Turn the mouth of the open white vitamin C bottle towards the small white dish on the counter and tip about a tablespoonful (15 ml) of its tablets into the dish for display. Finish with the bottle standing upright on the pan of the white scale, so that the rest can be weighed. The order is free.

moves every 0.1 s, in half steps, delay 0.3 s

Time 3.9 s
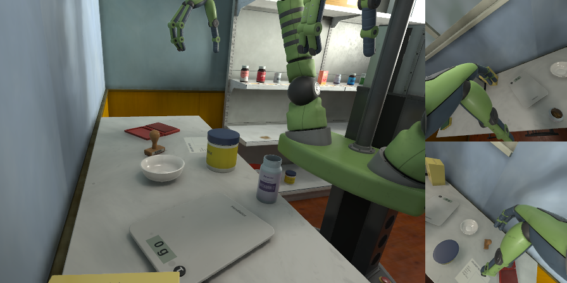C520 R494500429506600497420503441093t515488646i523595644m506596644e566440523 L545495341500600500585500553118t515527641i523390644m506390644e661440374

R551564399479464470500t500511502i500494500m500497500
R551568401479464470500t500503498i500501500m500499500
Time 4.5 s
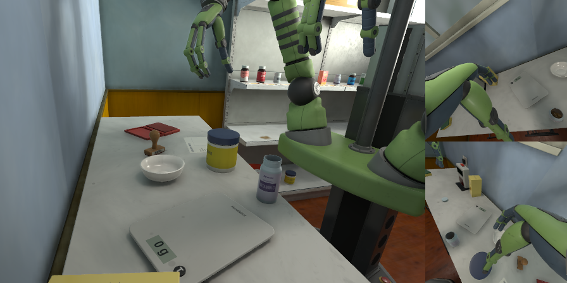C520 R507514403531594488441509419085t515491645i523590644m506591644e552444510 L545495341500600500585500553118t515527641i523390644m506390644e661440374

R543580430478464469500
R543578437478464469500
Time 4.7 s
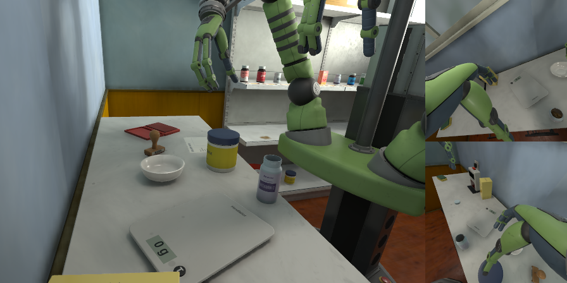C520 R511519396540591487450509414088t515489643i523592644m506592644e545448506 L545495341500600500585500553118t515527641i523390644m506390644e661440374

R541576446478466469500
R540572455481468472500
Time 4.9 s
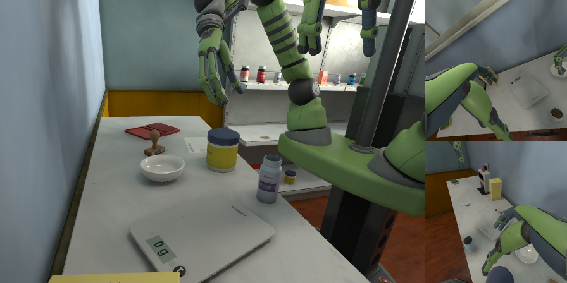C520 R515525390549586486459509409089t515489643i523592644m506592644e538453502 L545495341500600500585500553118t515527641i523390644m506390644e661440374

R539568464483472476500
R533558475487478481500
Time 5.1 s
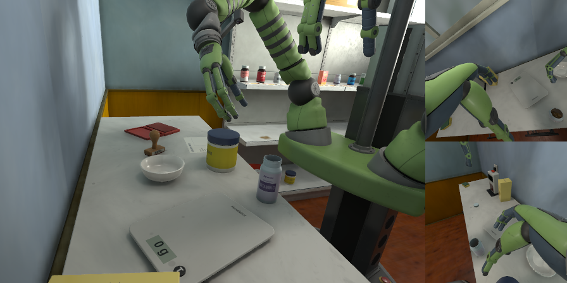C520 R519531385557581487469506405089t515489643i523592644m506592644e530459498 L545495341500600500585500553118t515527641i523390644m506390644e662440374

R529550484
R523534492
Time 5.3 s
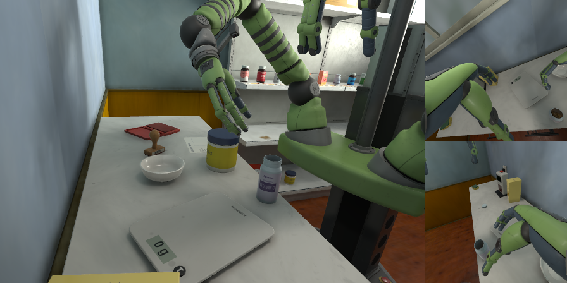C520 R522537381564576488478503403089t515489643i523592644m506592644e523466495 L545495341500600500585500553118t515527641i523390644m506390644e662440374

R515520496
hold
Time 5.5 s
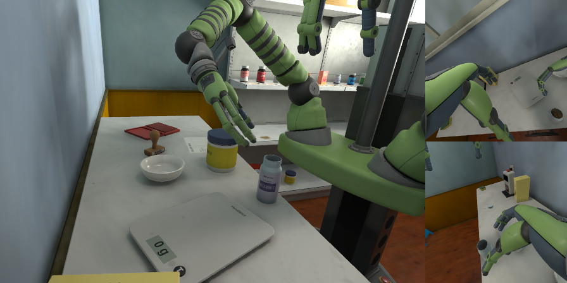C520 R525541379569572490484501401089t515489643i523592644m506592644e519471494 L545495341500600500585500553118t515527641i523390644m506390644e662440374

hold
hold
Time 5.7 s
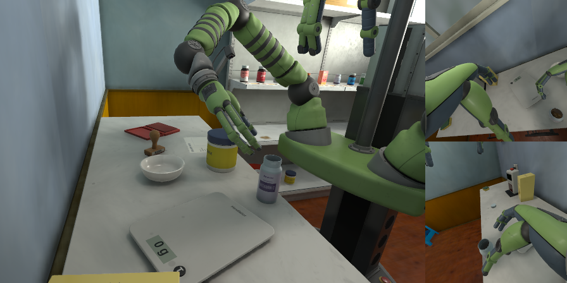C520 R527544378570571490485500401089t515489643i523592644m506592644e518472493 L545495341500600500585500553118t515527641i523390644m506390644e662440374

hold
hold
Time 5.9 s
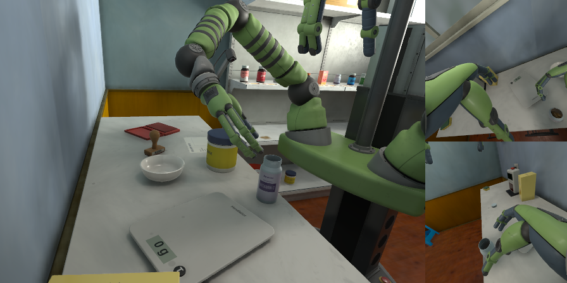C520 R527545378570571490485500401089t515489643i523592644m506592644e518473493 L545495341500600500585500553118t515527641i523390644m506390644e662440374

hold
R502496504
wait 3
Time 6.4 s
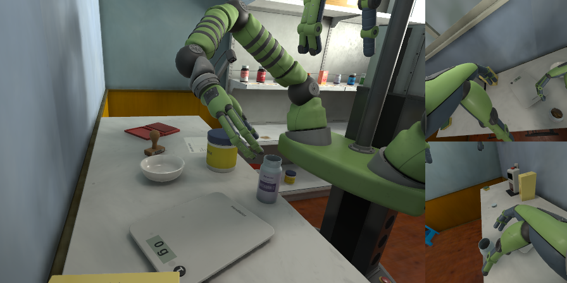C520 R527545378570571490485500401089t515489643i523592644m506592644e518473493 L545495341500600500585500553118t515527641i523390644m506390644e662440374

R504500501t500501500m500499500
R510514500t500505501i500495500m500495500
